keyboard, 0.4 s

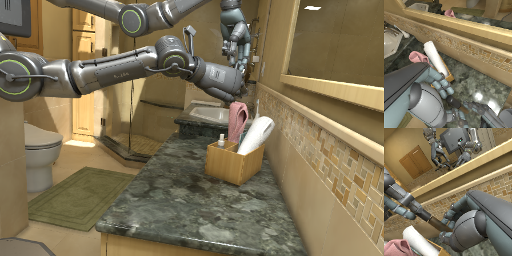R 121 69 805, 28 44 86, 95 1 -31, 12, tips 19 40 148, 28 70 149, 7 70 149, -12 51 66, -26 50 60. L 132 -10 846, -12 92 -39, -55 -38 -74, 30, tips 18 -32 148, 28 -80 149, 7 -80 149, -12 -48 78, -25 -47 71. Camera 453, 2 23 97, 99 -10 0

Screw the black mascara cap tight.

R> x12 thumb -1 0 -1 L> d3 r1 i1 e2 j1 x9 thumb 0 -4 0 index 0 7 0 middle 0 3 0
